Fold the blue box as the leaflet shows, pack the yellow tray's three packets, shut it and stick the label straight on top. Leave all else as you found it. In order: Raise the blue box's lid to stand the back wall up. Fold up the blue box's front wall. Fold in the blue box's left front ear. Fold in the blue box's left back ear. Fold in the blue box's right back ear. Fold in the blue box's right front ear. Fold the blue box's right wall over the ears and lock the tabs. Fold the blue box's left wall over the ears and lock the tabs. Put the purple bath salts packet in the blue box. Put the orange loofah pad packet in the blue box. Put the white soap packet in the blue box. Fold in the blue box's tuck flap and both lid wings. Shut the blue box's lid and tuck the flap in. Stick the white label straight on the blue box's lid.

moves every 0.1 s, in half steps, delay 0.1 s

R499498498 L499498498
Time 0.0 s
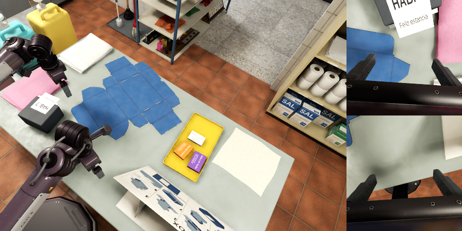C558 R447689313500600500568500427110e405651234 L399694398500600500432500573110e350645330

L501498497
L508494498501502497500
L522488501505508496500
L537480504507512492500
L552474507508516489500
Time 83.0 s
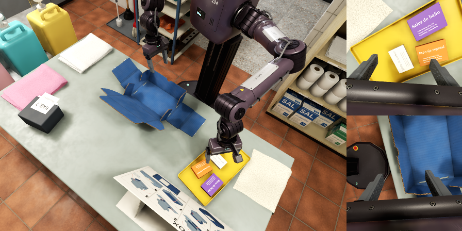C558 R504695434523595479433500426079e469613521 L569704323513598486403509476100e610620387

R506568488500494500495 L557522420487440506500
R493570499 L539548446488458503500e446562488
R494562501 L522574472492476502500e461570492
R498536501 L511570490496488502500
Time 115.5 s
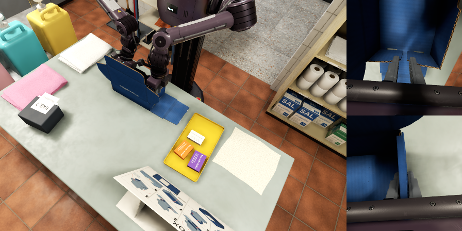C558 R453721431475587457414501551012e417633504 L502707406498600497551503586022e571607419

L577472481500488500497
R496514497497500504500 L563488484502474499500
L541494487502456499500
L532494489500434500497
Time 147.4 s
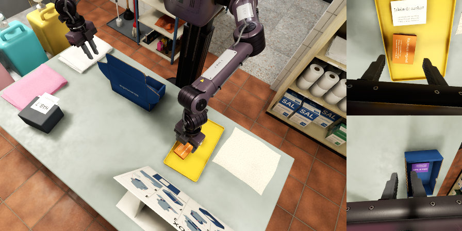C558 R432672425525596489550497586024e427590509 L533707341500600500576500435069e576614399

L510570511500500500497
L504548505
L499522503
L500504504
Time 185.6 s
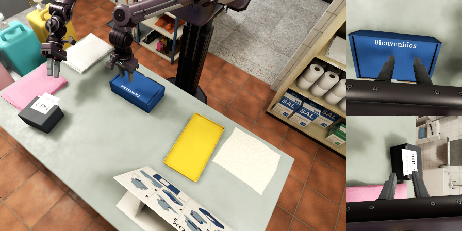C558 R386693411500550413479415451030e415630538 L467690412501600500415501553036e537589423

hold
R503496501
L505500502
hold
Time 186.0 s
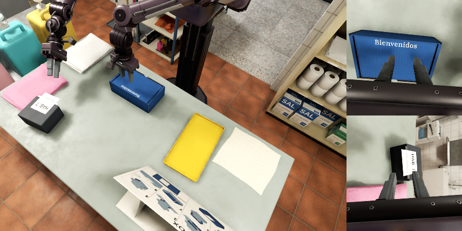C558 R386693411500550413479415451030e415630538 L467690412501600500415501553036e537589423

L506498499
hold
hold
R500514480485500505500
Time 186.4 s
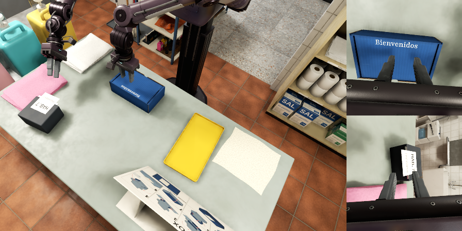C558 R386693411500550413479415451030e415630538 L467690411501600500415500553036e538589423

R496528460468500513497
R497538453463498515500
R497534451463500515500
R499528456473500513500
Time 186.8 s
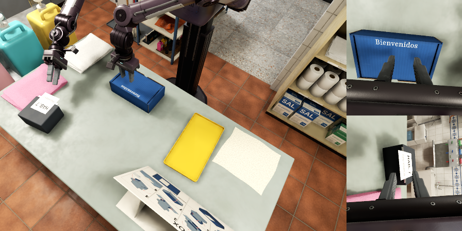C558 R385698404498533406486406468030e417639531 L467690411501600500415501553036e538589423

R501518460486500507500
R502510462493502503500
R504508467498502501473
R504502480
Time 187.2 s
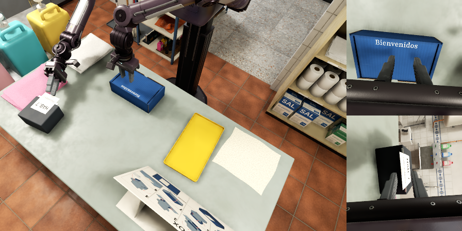C558 R384703394496520402492402481027e422650520 L467690411501600500415500553036e538589423

hold
hold
R503504501
hold
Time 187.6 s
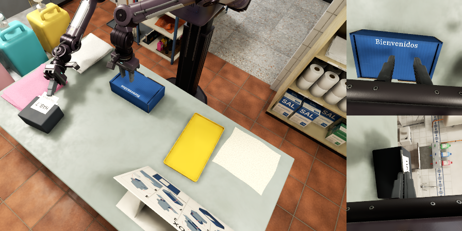C558 R384703391496519402492402481000e424651517 L467690412501600500415500553036e538589423

hold
R511496519
R519486540
R531472565
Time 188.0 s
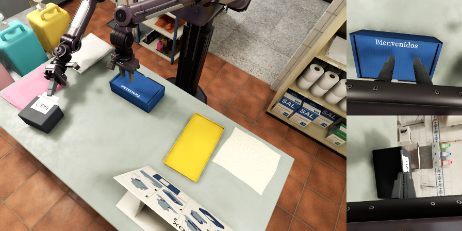C558 R385703392495519402492402481000e423650518 L467690411501600500415500553036e538589423

R535456574
R545454576e481460577
R556458571e488460574
R576472553500502500500
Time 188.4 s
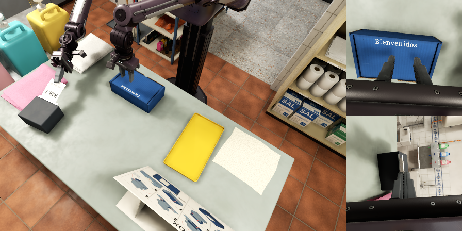C558 R392696408495520402491402481000e417642538 L467690412501600500415501553036e538589423

R596486534500504500500
R608496522500504500500
R607500516498506501500
R608502513498506501500
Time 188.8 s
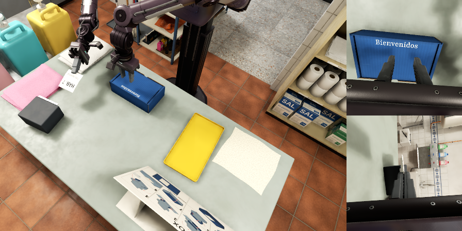C558 R411692417492520402491402481000e418638549 L467690411501600500415500553036e538589423

R607502511500506500500
R607502511500506500500e502520481
R608502513500504500500
R608502513500504500500
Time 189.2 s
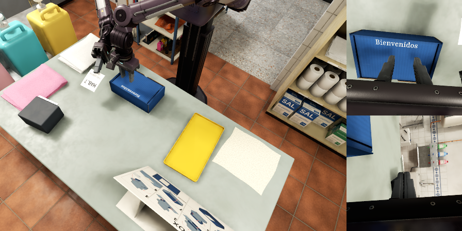C558 R434693420487520403490402481000e418642548 L467690411501600500415501553036e538589423

R608504513500506500500
R605502512498506501500
R605502512498506501500
R608502513500506500500e536570441
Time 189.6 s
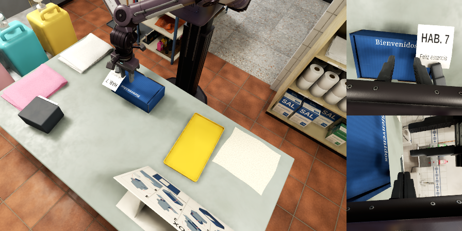C558 R457694422483520403489402482000e421652542 L467690411501600500415501553036e538589423

R601502512500506500500e543570442
R562502509e532546465
R521500503
hold
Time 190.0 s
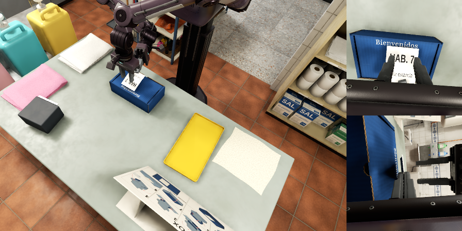C558 R476694425480520404488402482000e429666531 L468690411501600500415500553036e537589423

hold
hold
hold
hold
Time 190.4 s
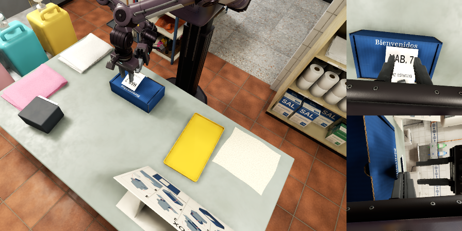C558 R476694425480520404488402482000e430666531 L467690411501600500415501553036e537589423

R504498500
hold
hold
R501516502 L506520504
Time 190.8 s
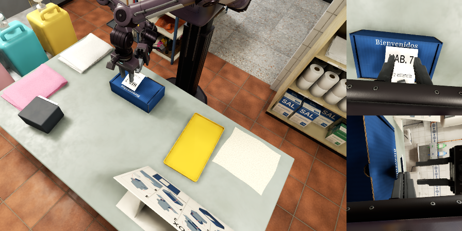C558 R476694425480520404488402482000e430666531 L467690411501600500415500553036e537589423

R499532503 L509540509499502503500
R499530503 L510550511
R503518501 L509546509
L507536506e492536488
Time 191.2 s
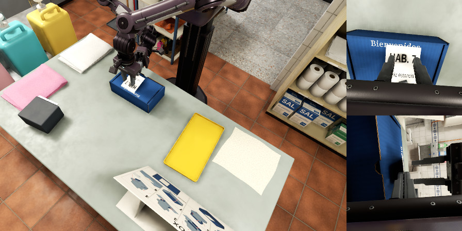C558 R476700425480520404488402482000e430667532 L469699413500600500416500554036e537593421

R504500503501502502500 L504526503e495532489
L504520500
R503498501500500500514 L504516500
R502496499 L503510501
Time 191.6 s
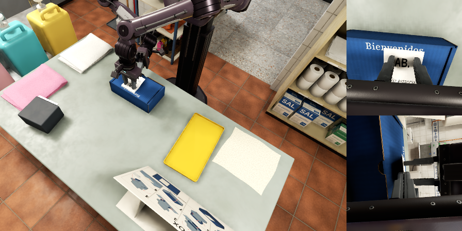C558 R476701425479520404489402482000e431668531 L469704413500600500416500554036e537598419

R503494501
R503494501
hold
hold
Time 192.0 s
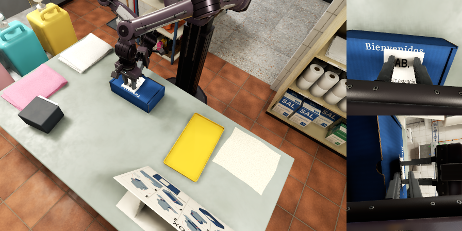C558 R476700425479520404489402482014e431667532 L469705413500600499416500554036e536599419

R504498505500498500500
R508496527501490497500
R507490552503480492511
R477476559505474487500
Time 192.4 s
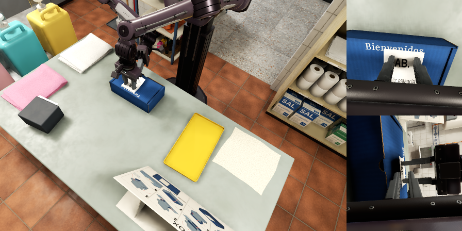C558 R477699429485521403488403481014e429665534 L469705413499600499416500554036e536599419

R446464554508472483524
R431458550508472483500
R426456550509470482523
R426454550509470482500
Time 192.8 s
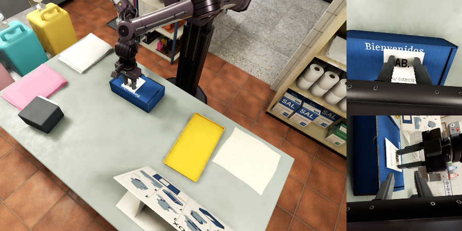C558 R465692441507526404481406473045e420641557 L469705413500600499416500554036e536599419

R429456547510474484500 L503504501
R456472529506484490500 L504494505
R485490509 L510482511
L521484526
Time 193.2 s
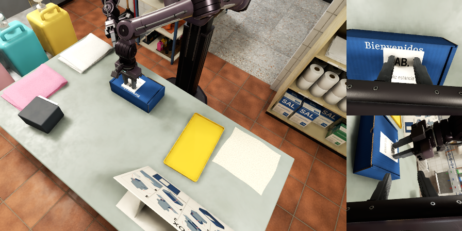C558 R453685449525530408477409464049e426623577 L469704414500600500416500554036e537598419

L529496537
R505498502500500500500 L523512529
L510520511
L503516501
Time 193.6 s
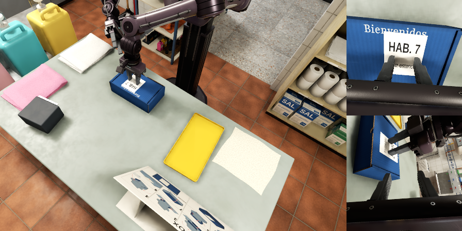C558 R453684449525530408477409464049e426623577 L473704420499600500416500554036e540597417

L500504500
L504492503
L506480508
L518484525
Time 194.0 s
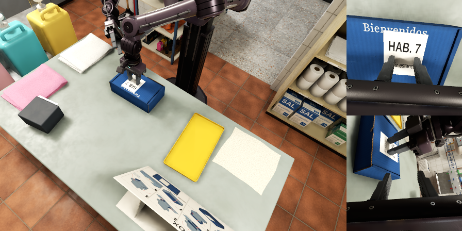C558 R452685449525530408477409464049e426623577 L473704420500600500416500554036e539597417

R505496502 L530496539
L523512529
L510522511
L503518501
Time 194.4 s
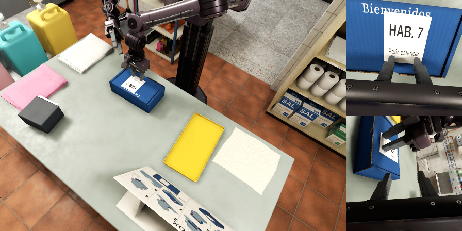C558 R453684449525530408477409464049e426623577 L477704426500600500416500554036e542596416

hold
hold
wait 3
R500500500
hold
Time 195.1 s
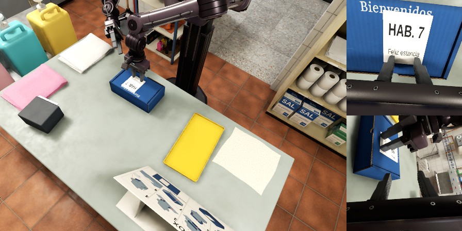C558 R453684449525530408477409464049e426623577 L477705426500600500416500554036e541597416

hold
hold
L504466494500500500505
L510426484500500500524e524454504
L522412467e540444501
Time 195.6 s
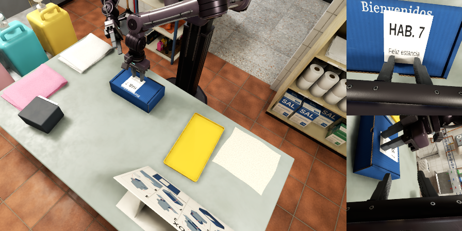C558 R452685449525530408477409464049e426623577 L477703426500600500416500554036e542595416

L533420453500502500540
L538426444500500500534
L534434446
L520460468
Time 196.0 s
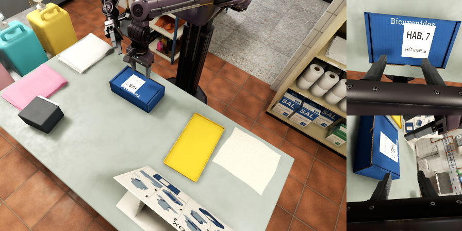C558 R453685449525530408477409464049e426623577 L483685416500600499416500554074e553584415

hold
L503498501
R503498501
hold
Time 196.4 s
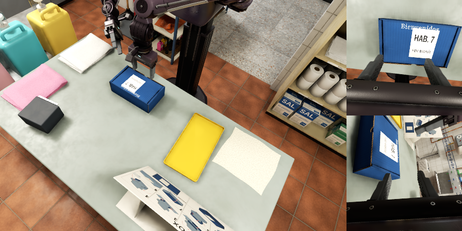C558 R452685449525530408477409464049e426623577 L485680412500600500416500554080e556581415

L504500500
hold
L504500498
hold
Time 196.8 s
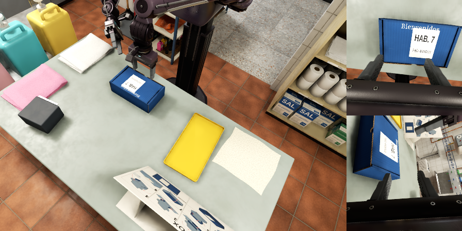C558 R453685449525530408477409464049e426623577 L486680412500600499416500554080e556581415

hold
hold
hold
hold
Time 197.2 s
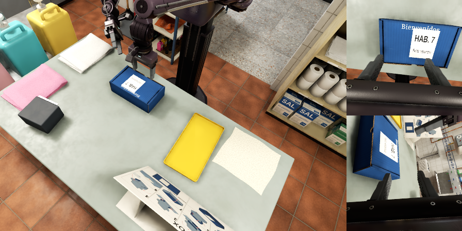C558 R452685449525530408477409464049e426623577 L485680411500600499416500554080e556582415

hold
hold
hold
hold
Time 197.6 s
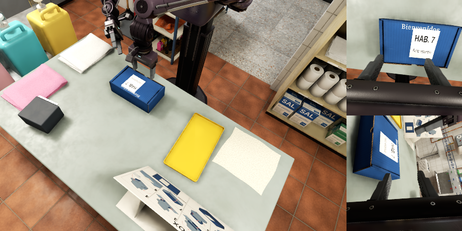C558 R452685449525530408477409464049e426623577 L486680411500600499416500554080e557582415

done
